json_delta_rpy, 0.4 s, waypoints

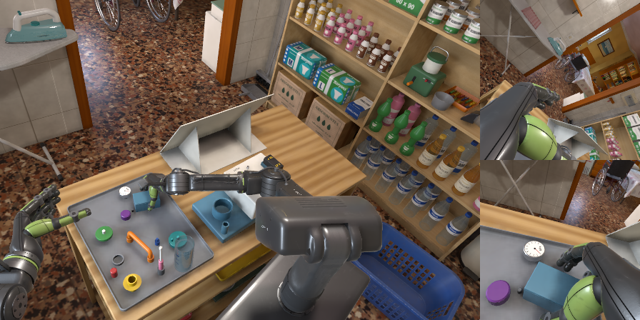R 628 -141 43, 16 29 -94, 89 -45 2, 73, tips 15 3 125, 24 91 125, 6 91 125, -10 40 66, -21 39 60. L 483 163 432, 7 -100 0, -97 -7 25, 96, tips 15 12 123, 21 -106 124, 4 -106 125, -13 -107 122, -28 -104 102. Base. Camera -7 330 1060, 38 -60 -71, -75 -65 15

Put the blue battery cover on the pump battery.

{"right": {"position": {"x": -0.3, "y": 0.6, "z": -0.2}, "grip": 0.61, "thumb": {"thumb_x": 0.1, "thumb_y": 8.4, "thumb_z": -0.6}, "index": {"index_x": 0.0, "index_y": -10.4, "index_z": 0.0}, "middle": {"middle_x": 0.0, "middle_y": -8.5, "middle_z": 0.0}, "ring": {"ring_x": -0.1, "ring_y": 0.1, "ring_z": 0.4}, "little": {"little_x": 0.3, "little_y": 0.0, "little_z": 0.0}}, "left": {"position": {"x": 0.2, "y": -0.1, "z": -0.1}}}
